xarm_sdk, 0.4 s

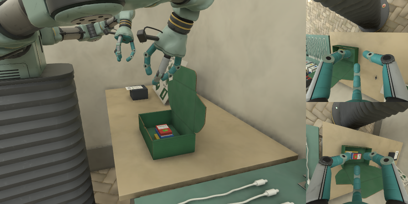R 427 -303 317, -21 46 -87, 49 82 31, 35, tips 0 -25 146, 22 13 146, -22 13 146. L 436 112 329, -27 -38 -88, -41 88 -26, 35, tips 0 25 146, 22 -13 147, -23 -13 147. Base. Camera 194 -819 441, 37 87 -34, 92 -40 -3
right.set_servo_cartesian([426.9, -302.9, 317.4, 160.2, -23.0, 157.1])
right.set_gripper_position(212)
right.move_thumb(0.0, -25.4, 146.1)
right.move_index(22.3, 13.1, 145.8)
right.move_middle(-22.3, 13.0, 145.9)
left.set_servo_cartesian([435.7, 112.2, 328.9, -163.9, -23.1, -161.6])
left.set_gripper_position(209)
left.move_thumb(0.0, 25.0, 146.3)
left.move_index(22.1, -12.7, 146.7)
left.move_middle(-22.6, -13.0, 146.8)
base.move(0.0, 0.0, 0.0)

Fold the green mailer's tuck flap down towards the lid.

right.set_servo_cartesian([501.6, -326.5, 297.8, 148.4, -48.5, 139.1])
right.set_gripper_position(143)
right.move_thumb(0.0, -20.6, 145.7)
right.move_index(17.6, 10.3, 145.6)
right.move_middle(-18.0, 10.1, 145.7)
left.set_servo_cartesian([510.5, 12.1, 304.4, -152.3, -49.1, -147.3])
left.set_gripper_position(136)
left.move_thumb(0.0, 21.8, 145.6)
left.move_index(16.6, -9.6, 144.6)
left.move_middle(-17.1, -9.4, 144.7)
base.move(-0.1, 0.0, 0.0)
